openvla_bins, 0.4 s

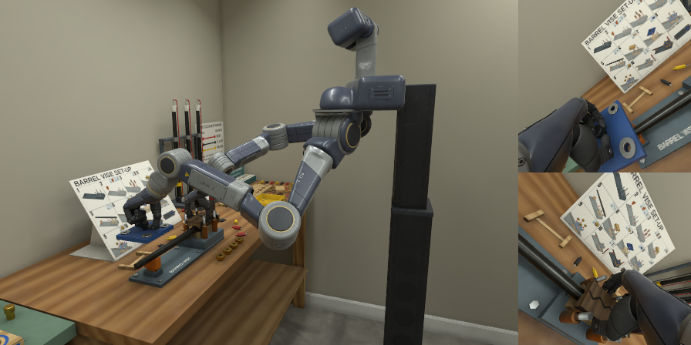R -213 163 1227, 11 90 41, -93 -6 37, 46, tips 15 16 124, 24 77 125, 7 77 125, -10 40 62, -21 39 56. L -316 161 944, -4 97 22, 92 12 -36, 3, tips 17 -33 107, 19 -57 109, 6 -45 63, -10 -43 56, -22 -42 51. Base. Camera 501, -2 -98 -20

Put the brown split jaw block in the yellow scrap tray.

128 98 122 128 128 128 83 128 128 128 128 128 128 128 128 128 128 128 126 127 128 126 128 128 128 128 128 128 0 128 128 128 128 128 128 128 128 128 128 128 128 128 128 128 128 128 128
